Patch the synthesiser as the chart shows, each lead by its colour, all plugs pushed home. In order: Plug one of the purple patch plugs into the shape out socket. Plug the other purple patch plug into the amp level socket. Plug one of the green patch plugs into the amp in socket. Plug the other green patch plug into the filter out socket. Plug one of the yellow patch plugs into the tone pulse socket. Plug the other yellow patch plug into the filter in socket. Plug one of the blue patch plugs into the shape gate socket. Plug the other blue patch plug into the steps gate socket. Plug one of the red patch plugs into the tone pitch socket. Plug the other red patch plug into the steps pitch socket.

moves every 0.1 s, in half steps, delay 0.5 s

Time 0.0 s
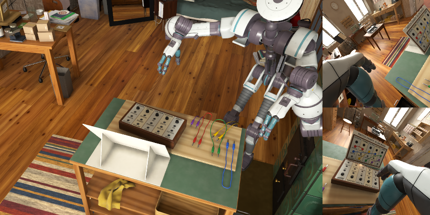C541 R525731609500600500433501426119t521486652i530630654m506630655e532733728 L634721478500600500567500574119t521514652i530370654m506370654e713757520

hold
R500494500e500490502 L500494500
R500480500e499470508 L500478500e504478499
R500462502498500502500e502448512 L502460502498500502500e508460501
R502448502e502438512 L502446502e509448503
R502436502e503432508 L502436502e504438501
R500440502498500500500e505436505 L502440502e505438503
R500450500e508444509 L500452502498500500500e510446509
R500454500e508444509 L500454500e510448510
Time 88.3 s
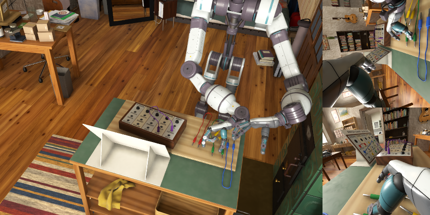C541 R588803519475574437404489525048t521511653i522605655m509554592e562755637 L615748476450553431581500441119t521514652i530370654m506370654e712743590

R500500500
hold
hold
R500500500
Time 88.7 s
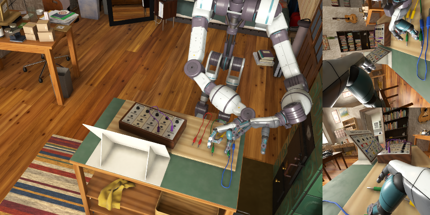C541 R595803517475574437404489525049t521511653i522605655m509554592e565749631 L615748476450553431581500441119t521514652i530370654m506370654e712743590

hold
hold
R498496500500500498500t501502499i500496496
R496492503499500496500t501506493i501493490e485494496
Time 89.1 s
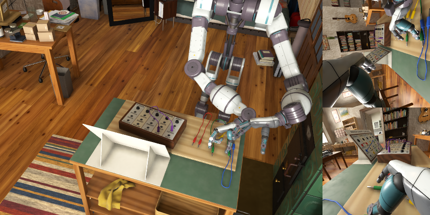C541 R595803517475574437404489525049t521511653i522605655m509554592e566748630 L615747476450553431581500441119t521514652i530370654m506370654e712743590

R495492507499500496500t502510485i502491485e479492497
R493494509499500496500t502510482i502492485
R492500513499500494500t501508487i502492491
R492502513499500494500t501507494i502491496 L500502500
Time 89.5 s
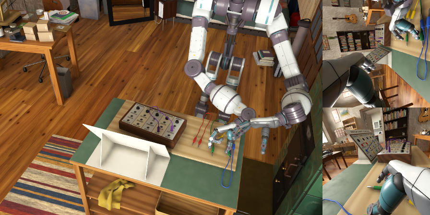C541 R595803517476574437404489525048t521511653i522605655m509554592e566749630 L615748476450553431581500441119t521514652i530370654m506370654e712743590

R494502511499500496500t500508498i501490499
R491504510499500496500t500508500i501495500
R491506510t500506500i500496500
R494506511499500496500t500501500i500498500
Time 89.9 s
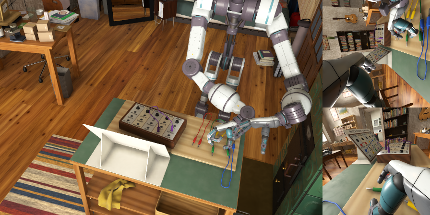C541 R594802519478574437403492525030t524523637i524592637m509554592e562748630 L615748476450553431581500441119t521514652i530370654m506370654e712743590

R494506511499500494500t500500499
R492508512499500494500t500502499
R495506507499500496500t500500499i500498499
R498502502t501504499i501495498m500500497
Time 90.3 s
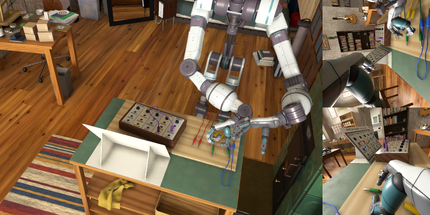C541 R593803521481575436403496525016t524532634i526583635m509554592e558750633 L615748476450553431581500441119t521514652i530370654m506370654e712743590

Rt500499500i500499500m500500501
Rt500503500i500498500m500500499
Rt500500501i500503501m500500502
hold
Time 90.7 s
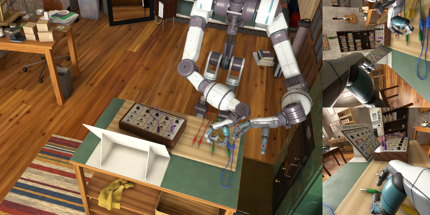C541 R592804523483575436403500525013t524534633i526581635m509554592e555752636 L615748476450553431581500441119t521514652i530370654m506370654e712743590

hold
R500498500
hold
hold
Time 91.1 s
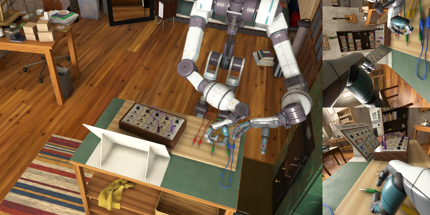C541 R592804523484575436403500525010t524536633i526578634m509554592e555752636 L615748476450553431581500441119t521514652i530370654m506370654e712743590

hold
R500502498
R497504496
R495504493
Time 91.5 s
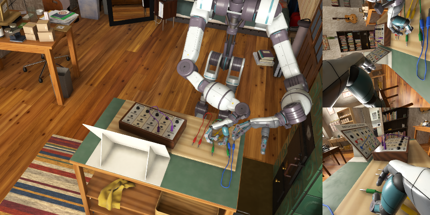C541 R592804523484575436403500525011t524536633i526581635m509554593e555752636 L615748476450553431581500441119t521514652i530370654m506370654e712743590

R495504493
R495506493
R495508493
R494506491
R494506491
R492506491498498500500
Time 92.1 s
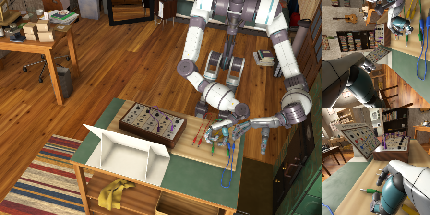C541 R591804523484575436403500525011t524536633i526581635m509554593e555752636 L615748476450553431581500441119t521514652i530370654m506370654e712743590

R493506493
R495506493e497494494
R497506492
R497506492
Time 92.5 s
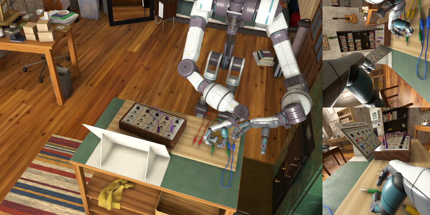C541 R590806521483575436403500525011t524536633i526581635m509554593e556751635 L615748476450553431581500441119t521514652i530370654m506370654e712743590

R497510494
R497510492
R497510494
R497510494
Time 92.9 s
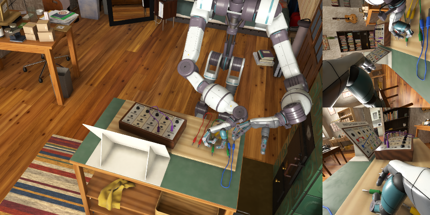C541 R588807519484574435403500524011t524536633i526581635m509554593e555751635 L615748476450553431581500441119t521514652i530370654m506370654e712743590

R497512496
R500512498
R500500500
hold
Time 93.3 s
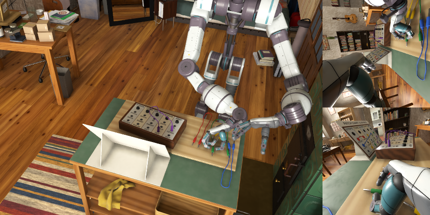C541 R588809518484574435403500524011t524536633i526581635m509554593e556751634 L615748476450553431581500441119t521514652i530370654m506370654e712743590

Rt498499501i499500501
hold
hold
hold
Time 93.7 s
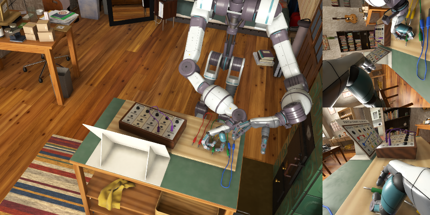C541 R588810517484574435403500524011t525536633i526581635m509554593e557751634 L615747476450553431581500441119t521514652i530370654m506370654e712743590

Rt499499500i500500499
hold
R500502498
R500506498
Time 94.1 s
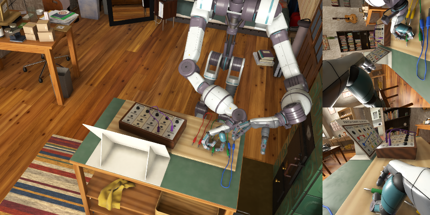C541 R588810517484574435403500524011t524536633i526581636m509554593e557751634 L615748476450553431581500441119t521514652i530370654m506370654e712743590

R500510498
R498514498t499498501
R500500498
Ri500500501
